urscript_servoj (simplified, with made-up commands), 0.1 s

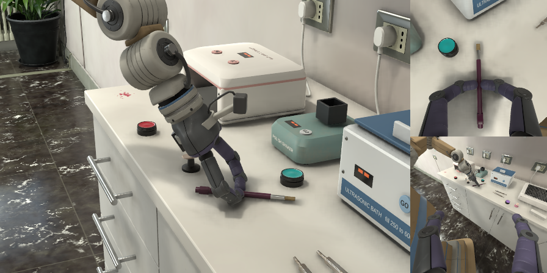R joints 89 28 -46 140 -69 -2 -143, 275 21 1154, 14 85 -50, 99 -17 -1, 126, tips 0 -74 146, 0 74 147. L joints 40 98 -65 112 -32 -18 -159, 367 561 861, 54 11 -83, 20 -98 0, 4, tips 0 11 129, 0 -9 130. Torso joints 479. Camera 615 -176 1286, -35 85 -39, 92 38 0
right: servoj([1.5555, 0.4892, -0.7988, 2.4407, -1.2024, -0.0293, -2.5011])
right: rq_move(0)
right: set_thumb([0.000, -0.074, 0.146])
right: set_index([0.000, 0.074, 0.147])
left: servoj([0.6976, 1.7022, -1.1378, 1.9577, -0.5564, -0.3136, -2.7835])
left: rq_move(247)
left: set_thumb([0.000, 0.011, 0.129])
left: set_index([0.000, -0.009, 0.130])
set_torso([0.479])

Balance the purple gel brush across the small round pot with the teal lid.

left: servoj([0.6970, 1.7016, -1.1386, 1.9579, -0.5547, -0.3147, -2.7839])
left: rq_move(255)
left: set_thumb([0.000, 0.006, 0.126])
left: set_index([0.000, -0.001, 0.125])
